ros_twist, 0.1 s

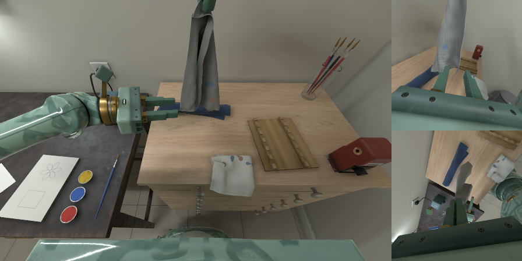R 487 -18 1209, 17 18 -97, -76 -60 -24, 2. L 435 62 1010, 25 -95 -19, -97 -25 -1, 34. Base. Head 0 55. Camera 172 0 1282, 57 0 -82, 0 -100 0

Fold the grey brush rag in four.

right_twist: {linear: {x: 0.000, y: 0.000, z: 0.000}, angular: {x: 0.00, y: 0.00, z: 0.00}}
right_gripper: {position: 0.003}
left_twist: {linear: {x: 0.016, y: -0.068, z: -0.013}, angular: {x: 0.00, y: 0.00, z: 0.00}}
left_gripper: {position: 0.032}
cmd_vel: {linear: {x: 0.000, y: 0.000}, angular: {z: 0.00}}
head: {pan: 0.00, tilt: 0.00}
